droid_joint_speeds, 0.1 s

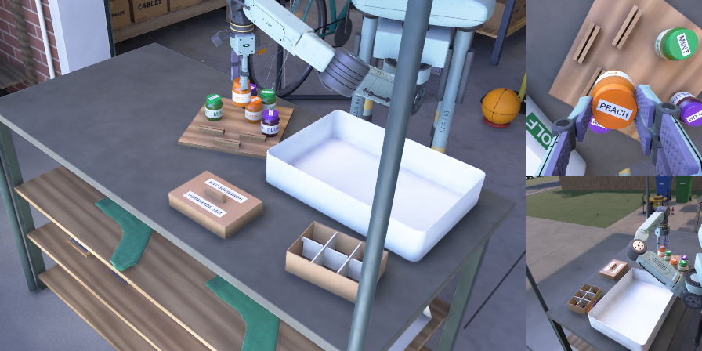R joints 18 117 72 94 61 104 -65, 370 -446 193, -1 0 -100, -82 -57 1, 44. Torso joints 604. Base. Camera 1828 72 957, -78 -24 -58, -31 95 3

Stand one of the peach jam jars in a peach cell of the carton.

[-0.60, -0.17, -0.24, 0.30, 0.10, 0.11, 0.30, 0.69, 0.008, 0.000, 0.000, 0.00]
